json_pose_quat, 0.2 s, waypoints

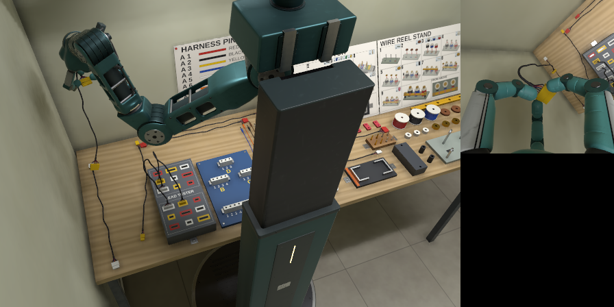R 359 415 1233, 39 12 -91, -88 -25 -41, 23, tips 0 -10 129, 21 12 138, -22 12 138. Base. Camera -611 385 1924, 61 -26 -75, -37 -93 2
{"arm": {"position": [0.359, 0.415, 1.233], "rotation": [0.169, -0.782, 0.587, -0.124], "gripper": 0.023, "thumb": [0.000, -0.010, 0.129], "index": [0.021, 0.012, 0.138], "middle": [-0.022, 0.012, 0.138]}, "base": [0.000, 0.000, 0.000]}

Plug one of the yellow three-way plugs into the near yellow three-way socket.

{"arm": {"position": [0.359, 0.415, 1.232], "gripper": 0.008, "thumb": [0.000, -0.009, 0.129], "index": [-0.001, -0.001, 0.121], "middle": [0.000, -0.001, 0.121]}}
